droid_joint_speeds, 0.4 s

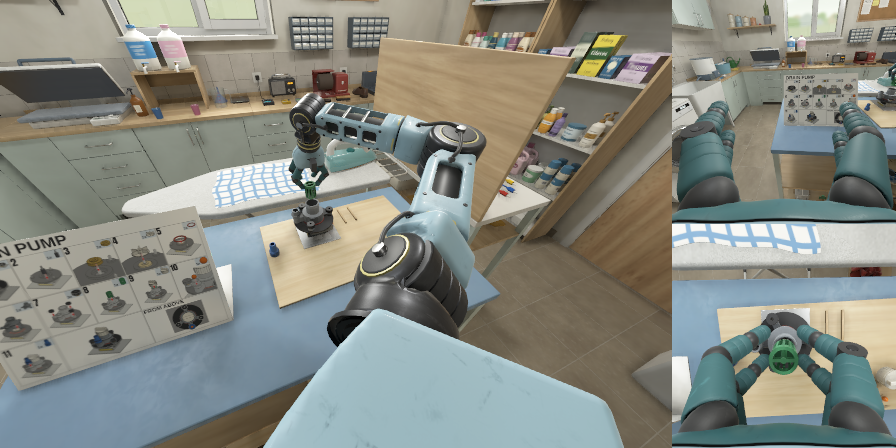R joints 48 101 -43 98 -96 80 -44, 415 -591 1060, 23 -25 -94, -71 -70 1, 26, tips 19 -21 131, 19 21 131, -19 22 131, -19 -23 132. L joints -7 27 63 131 109 -84 55, 369 362 1201, 78 -63 -7, -63 -77 -6, 112, tips 19 66 131, 19 -66 131, -19 -66 131, -19 66 131. Torso joints 716. Base. Head -65 42. Camera 86 -77 1423, 31 -67 -67, -91 -42 0

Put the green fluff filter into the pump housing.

[-0.07, 0.11, -0.26, 0.07, 0.07, -0.38, 0.08, 0.76, 0.000, 0.000, 0.000, 0.000, 0.000, 0.000, 0.000, -0.002, 0.000, 0.000, 0.003, -0.003, 0.00, 0.00, 0.00, 0.00, 0.00, 0.00, 0.00, 0.00, 0.000, 0.000, 0.000, 0.000, 0.000, 0.000, 0.000, 0.000, 0.000, 0.000, 0.000, 0.000, 0.000, 0.000, 0.000, 0.000, 0.00, 0.00]
